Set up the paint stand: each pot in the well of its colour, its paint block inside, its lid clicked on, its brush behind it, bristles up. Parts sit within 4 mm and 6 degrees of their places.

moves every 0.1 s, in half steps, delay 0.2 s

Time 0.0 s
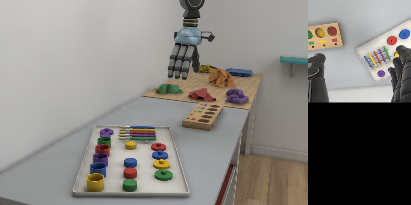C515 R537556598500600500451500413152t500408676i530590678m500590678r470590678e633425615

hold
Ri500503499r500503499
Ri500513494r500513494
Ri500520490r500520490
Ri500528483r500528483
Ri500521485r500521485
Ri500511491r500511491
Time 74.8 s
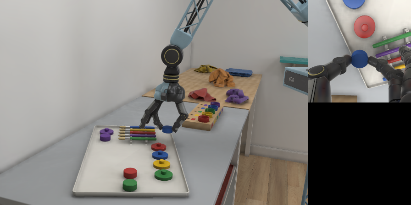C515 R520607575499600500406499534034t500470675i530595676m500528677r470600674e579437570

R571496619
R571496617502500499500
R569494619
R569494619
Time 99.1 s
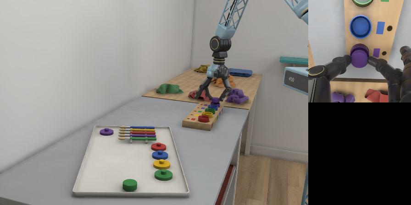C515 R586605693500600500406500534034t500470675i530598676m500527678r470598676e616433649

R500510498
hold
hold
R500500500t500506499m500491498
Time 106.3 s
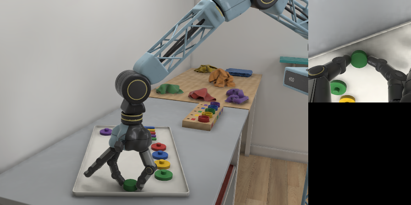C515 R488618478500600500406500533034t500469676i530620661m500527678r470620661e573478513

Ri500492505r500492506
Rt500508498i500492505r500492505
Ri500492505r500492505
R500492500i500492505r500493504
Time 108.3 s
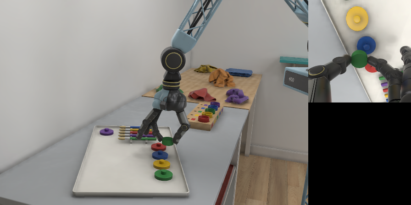C515 R519606543500600499406500533034t500470676i530598675m500527678r470595677e581440545

R559496625
R559494625
R561494625
R559494625
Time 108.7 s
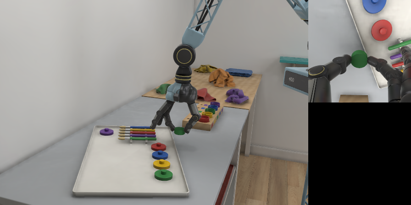C515 R531605569500600500406500534034t500470676i530598675m500527678r470595677e583433562

R558496627
R558496627
R561496625
R561494625502500499500
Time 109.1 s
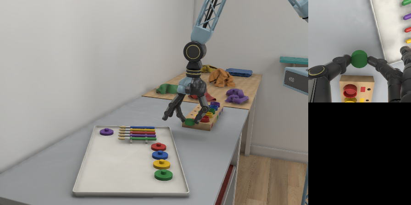C515 R544604595500600500406500534034t500470676i530598675m500527678r470595677e587429581

R559494625
R559494625
R561494625
R561496625
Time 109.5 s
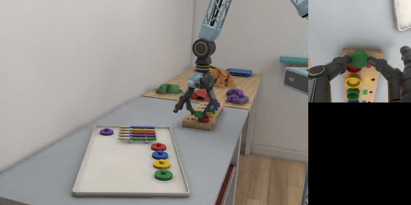C515 R556603622500600501406500534034t500470676i530598675m500527678r470595677e593426600

R559496623
R552500610
R545504592
R530508561
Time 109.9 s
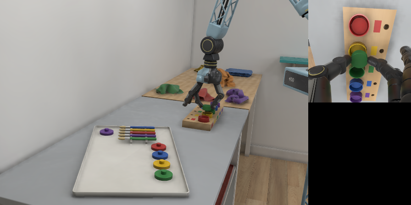C515 R568602648500600500406500534034t500470676i530598675m500527678r470595677e601425619

R516510533
R505506512502500499500
R501502502
hold
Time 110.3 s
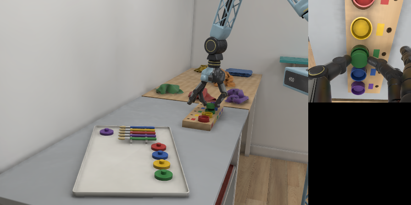C515 R574604659500600500406500534034t500470676i530598675m500527678r470595677e605427629

hold
R498508500
R498516500
R498518500
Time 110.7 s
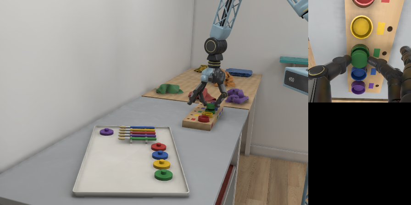C515 R574604659500600501406500534034t500470676i530598675m500527678r470595677e605427628

R500516500498500501500
hold
R501504502500500500500
R500500500
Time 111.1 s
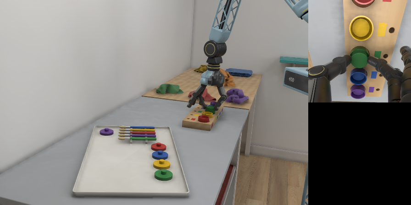C515 R574608659500600500406500534034t500470676i530598675m500527678r470595677e603430631

hold
hold
Rt500506498m500491497
R500498500t500502499m500497499
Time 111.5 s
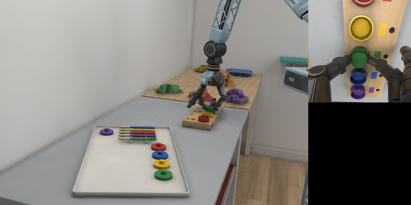C515 R574608659500600501406500534034t500470676i530598675m500527678r470595677e603430631

Rt500499500m500501500
hold
Rt500499500
Rt500499500m500501500
Rt500497500m500503500
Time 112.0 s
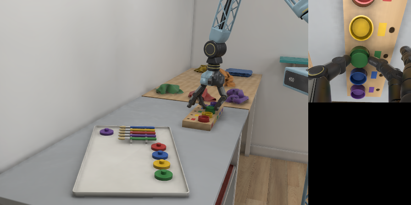C515 R574608659500600500406500534037t500468676i530598675m500529678r470595677e603430631

Rt500494500i500509495m500506500r500510495
Rt500496500i500515491r500517491
Ri500520487r500519489
R500498500i500516488r500516489
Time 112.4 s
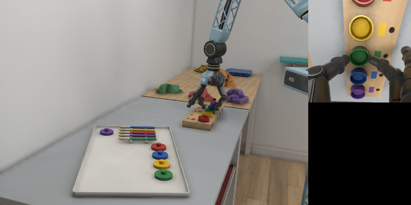C515 R574608659500600500406500534045t500465676i530603673m500533678r470600674e603430631

R500490500i500510492r500512491
R500480500i500505496r500510492
R500476500
R502478499i500505496r500503497
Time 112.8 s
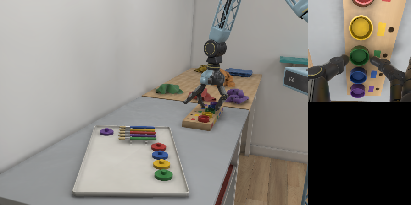C515 R574606659500600501406500534048t500464676i530619662m500535678r470620661e603429630

R500486500i500503497
hold
Ri500502498r500504497
Ri500504496
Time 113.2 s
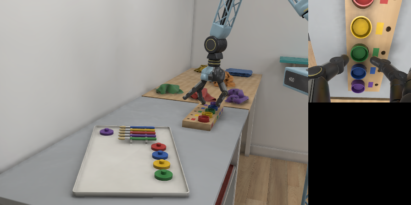C515 R574603659500600501406500534048t500464676i530623659m500535678r470622660e606426628

Rt500499500i500504496
Rt500491503m500508502
Rt500473506m500526505
Rt500456503i500504496m500542502r500500501
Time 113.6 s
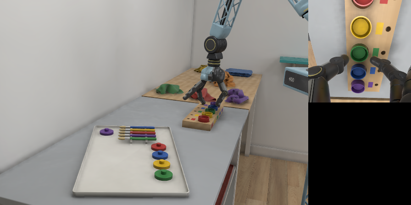C515 R574603659500600501406500534048t500463676i530622659m500535678r470625656e606427628

Rt500454497i500503497m500541498r500499501
Rt500468495m500531495
hold
Rt500491497r500503497
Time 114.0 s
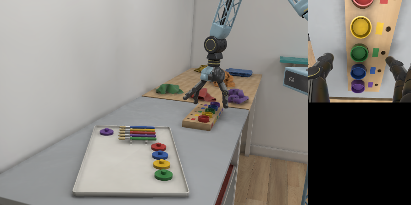C515 R574603659500600501406500534136t500419680i530622660m500579681r470624657e606427628

Rr500504496
R500500498t500499499m500499500r500503497
R496500491t500504500m500495500
R492502483t500508500m500492500
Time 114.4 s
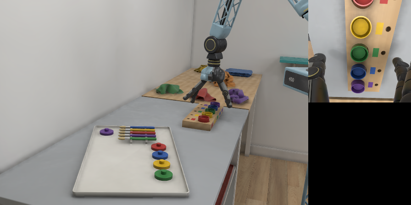C515 R574603659500600501406500534152t500408676i530621660m500590678r470622659e606427628

R489502479t500510499m500491499
R488502476t500510499m500490499
R484502467t500509499m500490499
R477502455500500502500t500507500m500490500
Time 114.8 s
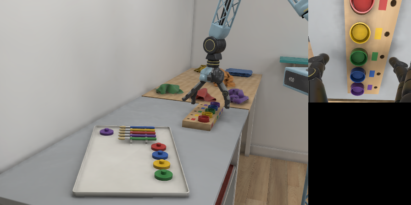C515 R572603656501600501406500534138t500418676i530621660m500580678r470621660e604427626

R474502448t500506500m500490500
R474502448t500506500m500489500
R471504445t500507499m500489500
R469504443t500508499m500489500
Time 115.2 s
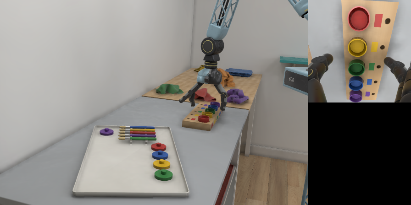C515 R567604646500600501406500534117t500426676i530621660m500567678r470621660e601426621

R470504441t500508499m500489500
R470504441500500502500t500508500m500488500
R468504440t500509500m500488495
R468504440t500509500m500488490
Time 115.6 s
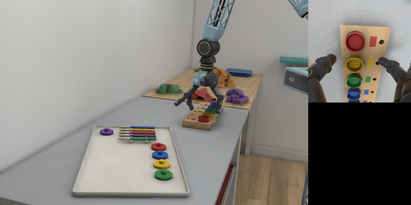C515 R561604634500600501406500534095t500435675i530621660m500553678r470621660e596427613

R468502440t500510500m500489486
R470502441t500509500m500491487
R470504441501500502500t500509498m500491492
R470504441t500510493m500490497
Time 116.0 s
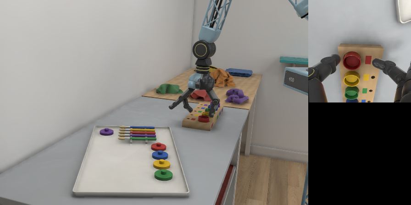C515 R554605622499600501406499534068t500445676i530621660m500537666r470621660e592428604

R468504438t500511488m500494499
R470504441t500511484m500495499
R470504441t500510488
R470504441500500502500t500509494m500498500
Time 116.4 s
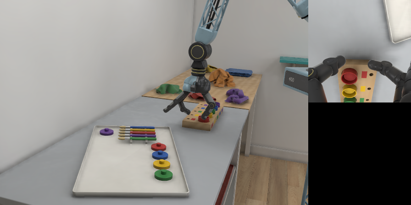C515 R548606609498600501406498534045t500458667i530621660m500527660r470621660e588429594

R468504440t500507498
R470504441t500506500
R470502441t500495503i500503497m500498499
R470502441500498502500t500503501i500505496m500499500r500505496
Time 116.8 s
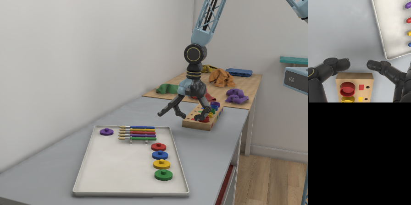C515 R541607597498600501406498534033t500469657i530621660m500525660r470621660e585430584

R470504439m500500501
R468504438500500502500i500504497m500501501r500503497
R468504440i500501499
R470504441
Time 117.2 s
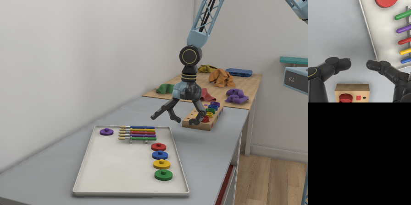C515 R535608584497600501406497533030t500471658i530625657m500525660r470624657e583432575

R470504441500500502500
R470504441
R468502440i500502498
R468502440
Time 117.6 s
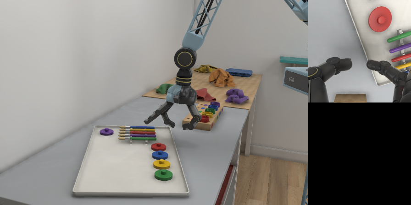C515 R529609571496600501406496534029t500472658i530623659m500525660r470625657e581435565

R470504441500500502500
R470506441i500503497
R470504441
R470502441
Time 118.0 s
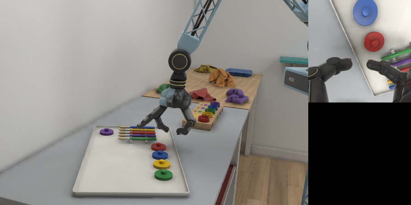C515 R522610559496600501406496534029t500473658i530622659m500525660r470625657e580438556

R473504445
R476506450
R477506455501500502500
R478506457
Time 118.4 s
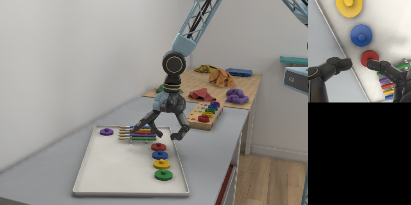C515 R517610548496600501406496534029t500473658i530622659m500525660r470625657e579442548

R483506469
R488506481
R493506488
R495506486
